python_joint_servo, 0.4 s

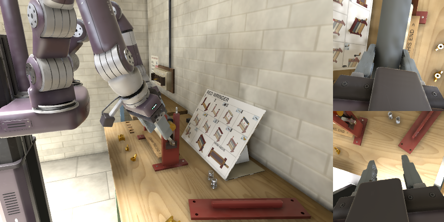R joints 57 26 -2 133 -118 -39 41, 336 -390 276, 49 26 -83, 45 -89 -2, 52. L joints -16 33 19 114 -60 -26 -16, 451 -11 190, 31 -48 -82, -94 0 -35, 52. Torso joints 800. Base. Camera 184 -898 499, 31 90 -30, 95 -32 -1
right.servo_j([1.004, 0.450, -0.034, 2.313, -2.057, -0.675, 0.720])
right.gripper.move(0.052)
left.servo_j([-0.279, 0.571, 0.328, 1.993, -1.047, -0.447, -0.282])
left.gripper.move(0.052)
torso.move(0.800)
base.move(0.000, 0.000, 0.000)

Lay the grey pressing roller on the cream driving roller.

right.servo_j([1.006, 0.437, -0.009, 2.301, -2.057, -0.676, 0.718])
left.servo_j([-0.279, 0.640, 0.262, 2.035, -0.966, -0.469, -0.374])
left.gripper.move(0.040)
